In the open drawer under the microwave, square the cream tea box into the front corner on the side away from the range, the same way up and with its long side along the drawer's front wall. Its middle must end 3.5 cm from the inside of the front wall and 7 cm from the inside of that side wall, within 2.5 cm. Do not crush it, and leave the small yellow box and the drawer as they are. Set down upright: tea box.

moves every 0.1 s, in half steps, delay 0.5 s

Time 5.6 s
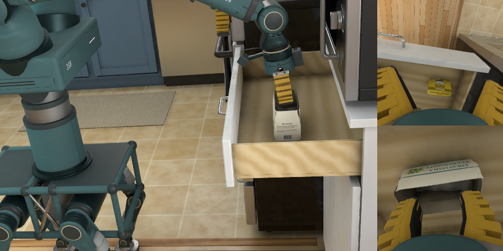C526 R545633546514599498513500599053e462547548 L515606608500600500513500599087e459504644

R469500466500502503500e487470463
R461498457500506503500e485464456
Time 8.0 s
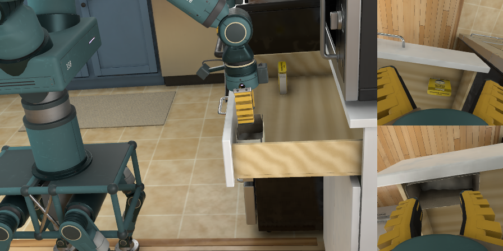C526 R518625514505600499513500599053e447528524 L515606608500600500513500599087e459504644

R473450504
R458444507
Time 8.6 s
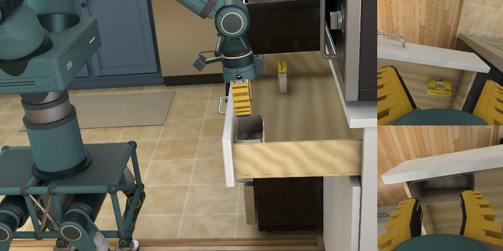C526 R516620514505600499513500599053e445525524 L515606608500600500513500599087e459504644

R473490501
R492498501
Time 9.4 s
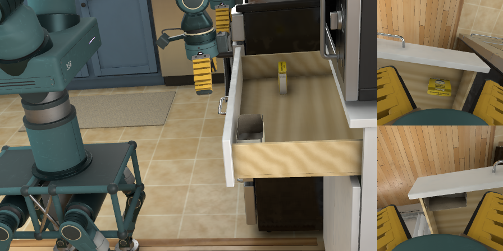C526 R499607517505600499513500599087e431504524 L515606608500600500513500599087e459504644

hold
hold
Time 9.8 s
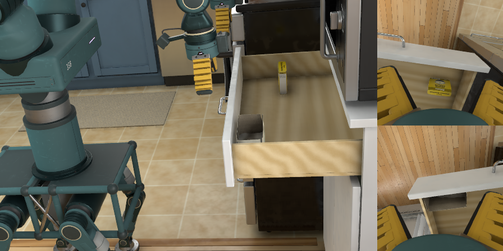C526 R499607517505600499513500599087e431504524 L515606608500600500513500599087e459504644

hold
hold
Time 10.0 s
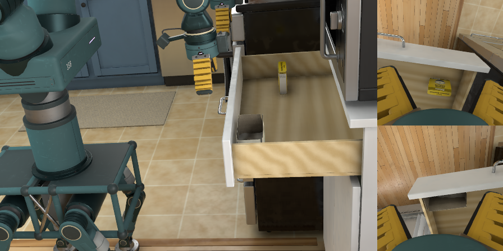C526 R499607517505600499513500599087e431504524 L515606608500600500513500599087e459504644

hold
hold
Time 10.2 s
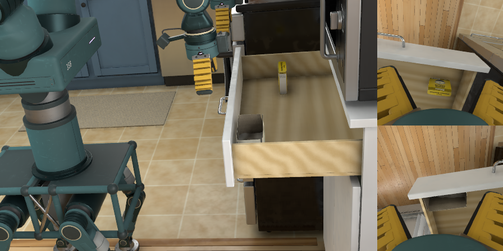C526 R499607517505600499513500599087e431504524 L515606608500600500513500599087e459504644

hold
hold
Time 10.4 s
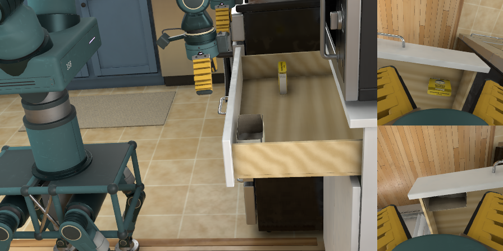C526 R499607517505600499513500599087e431504524 L515606608500600500513500599087e459504644

hold
hold
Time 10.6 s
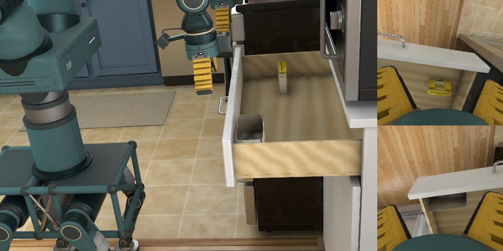C526 R499607517505600499513500599087e431504524 L515606608500600500513500599087e459504644

done
